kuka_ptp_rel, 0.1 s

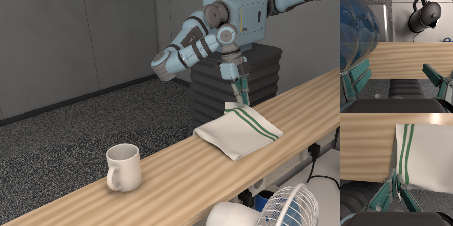R joints 16 63 130 74 -106 37, 335 -335 67, 23 9 -97, 5 -100 -9, 2. L joints 102 -14 13 3 -114 15, 536 85 225, 0 0 -100, 0 -100 0, 120. Torso joints 489. Camera 960 -1103 511, -72 53 -44, 62 78 -6

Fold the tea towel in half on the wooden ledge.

R: PTP_REL {A1 -0.03, A2 0.04, A3 -0.02, A4 0.01, A5 0.05, A6 -0.02}
R: GRIP(0.0)
L: PTP_REL {A1 0.12, A2 -0.01, A3 -0.26, A4 0.02, A5 0.15, A6 0.01}
